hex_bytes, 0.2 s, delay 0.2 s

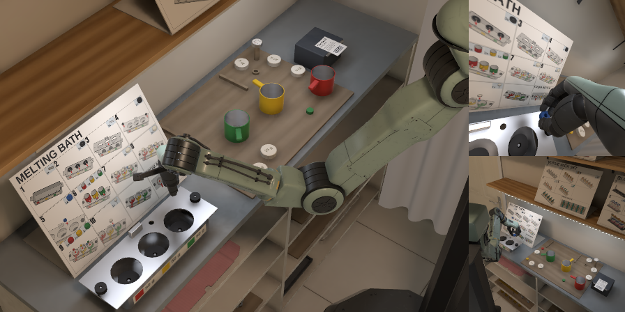R -154 1282 1120, 1 100 0, -20 0 98, 13, tips 20 41 149, 31 73 150, 8 74 150, -14 52 68. Base. Camera 1422, 0 72 69, 100 0 0

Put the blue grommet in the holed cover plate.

8EF76A8FC7FF8047E9FFF800800800800800800800800800800800800800800800
